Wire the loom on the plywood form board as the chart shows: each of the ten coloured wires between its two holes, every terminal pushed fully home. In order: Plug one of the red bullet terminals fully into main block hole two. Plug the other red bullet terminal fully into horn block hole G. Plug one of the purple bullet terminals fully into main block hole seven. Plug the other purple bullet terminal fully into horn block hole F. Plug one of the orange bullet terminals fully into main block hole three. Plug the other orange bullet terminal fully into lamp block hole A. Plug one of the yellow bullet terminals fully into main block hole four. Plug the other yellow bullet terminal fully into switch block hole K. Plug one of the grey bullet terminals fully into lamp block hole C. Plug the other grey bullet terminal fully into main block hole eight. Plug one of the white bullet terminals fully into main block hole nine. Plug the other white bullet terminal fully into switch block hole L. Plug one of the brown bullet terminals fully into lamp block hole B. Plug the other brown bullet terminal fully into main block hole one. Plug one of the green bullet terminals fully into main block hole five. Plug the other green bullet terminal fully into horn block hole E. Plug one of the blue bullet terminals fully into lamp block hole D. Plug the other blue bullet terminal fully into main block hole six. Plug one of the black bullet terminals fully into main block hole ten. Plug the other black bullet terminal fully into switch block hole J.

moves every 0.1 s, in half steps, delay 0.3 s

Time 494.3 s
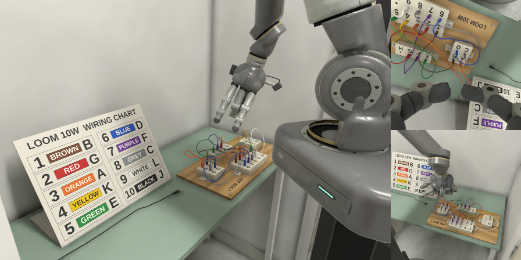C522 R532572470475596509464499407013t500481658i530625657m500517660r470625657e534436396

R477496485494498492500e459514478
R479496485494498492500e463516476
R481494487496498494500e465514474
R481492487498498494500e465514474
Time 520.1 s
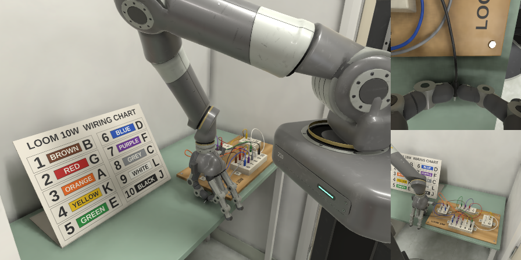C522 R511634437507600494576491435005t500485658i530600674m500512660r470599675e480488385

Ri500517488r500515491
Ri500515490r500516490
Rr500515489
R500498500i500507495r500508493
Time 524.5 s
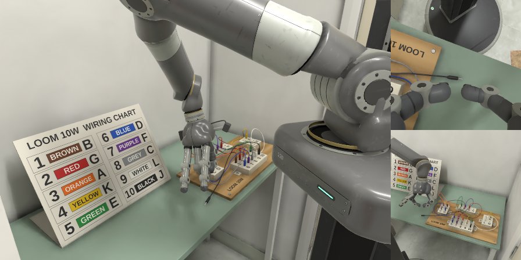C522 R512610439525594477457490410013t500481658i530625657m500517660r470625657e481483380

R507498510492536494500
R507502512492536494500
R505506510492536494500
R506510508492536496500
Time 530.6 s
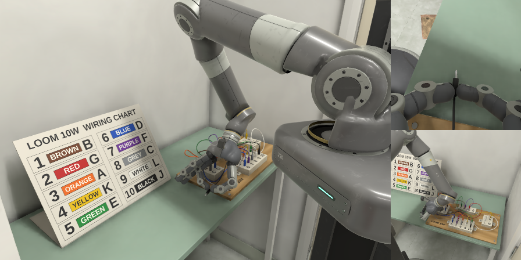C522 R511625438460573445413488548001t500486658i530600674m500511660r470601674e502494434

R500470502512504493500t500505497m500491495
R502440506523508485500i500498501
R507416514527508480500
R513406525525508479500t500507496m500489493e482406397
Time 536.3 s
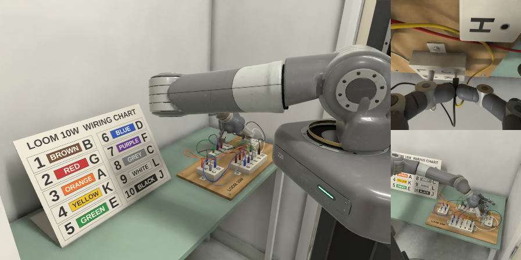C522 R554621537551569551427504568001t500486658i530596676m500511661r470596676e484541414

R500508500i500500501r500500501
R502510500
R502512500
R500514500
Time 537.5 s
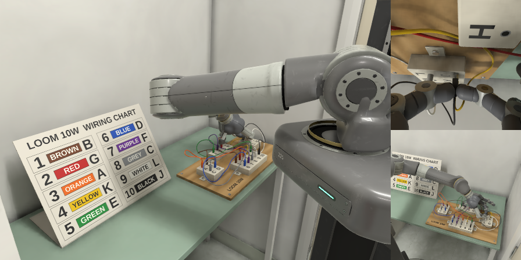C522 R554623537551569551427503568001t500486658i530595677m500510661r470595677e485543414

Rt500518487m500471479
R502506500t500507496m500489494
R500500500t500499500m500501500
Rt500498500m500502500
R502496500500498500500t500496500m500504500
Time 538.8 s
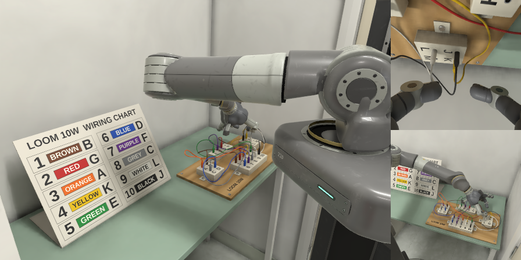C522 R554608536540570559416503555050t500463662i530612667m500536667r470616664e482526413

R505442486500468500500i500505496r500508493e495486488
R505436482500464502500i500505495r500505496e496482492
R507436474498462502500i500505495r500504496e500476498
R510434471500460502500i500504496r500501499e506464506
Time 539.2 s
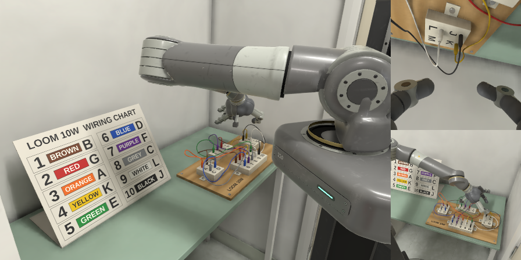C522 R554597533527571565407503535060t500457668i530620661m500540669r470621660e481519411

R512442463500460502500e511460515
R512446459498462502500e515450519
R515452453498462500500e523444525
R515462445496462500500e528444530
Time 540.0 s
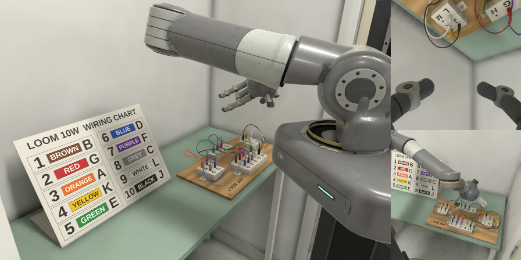C522 R559574515486572568402502478060t500458667i530621660m500540669r470624657e487501417

R520510431496462502500e559466557
R520520433496462502500
R520530435496460502500
R518536439496460500500
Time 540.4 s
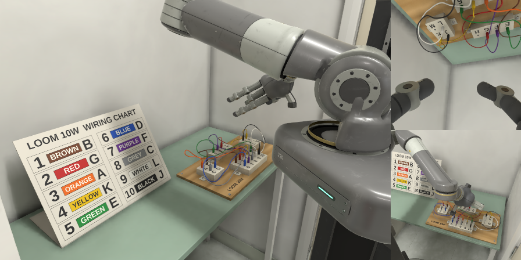C522 R563573500467573561413502451060t500458667i530625657m500540669r470624657e497492427

R515542443494462500500
R513550447494466500500e549528553
R513556455496480502500e538536544
R510560465e526538534
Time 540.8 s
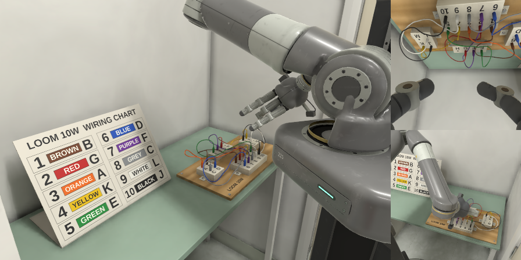C522 R566580487452574548431502428060t500458667i530625657m500540669r470624657e510491440

R507562474
R505554484
R502530492
hold
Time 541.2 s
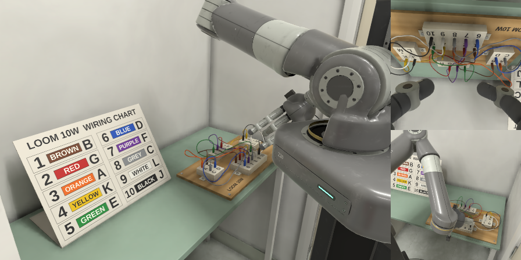C522 R568593479447574542438500422060t500458667i530625657m500540669r470624657e516499448

hold
hold
hold
hold
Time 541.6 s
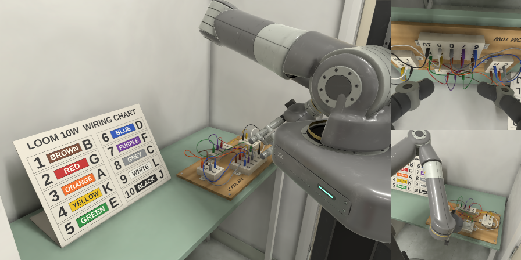C522 R569597478447574542437500422060t500458667i530625657m500540669r470624657e517501450

R500500500
hold
hold
hold
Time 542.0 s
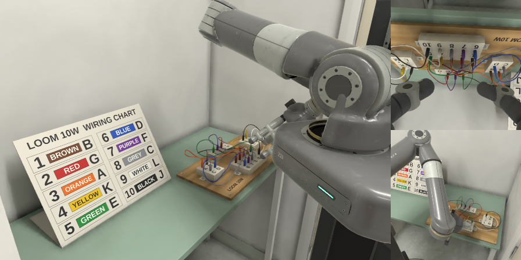C522 R569597478448574542437500422060t500458667i530625657m500540669r470624657e517501449

hold
hold
hold
hold
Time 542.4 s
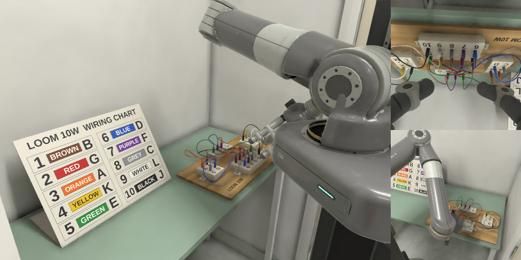C522 R569597478448574542437500422060t500458667i530625657m500540669r470624657e517501449

done
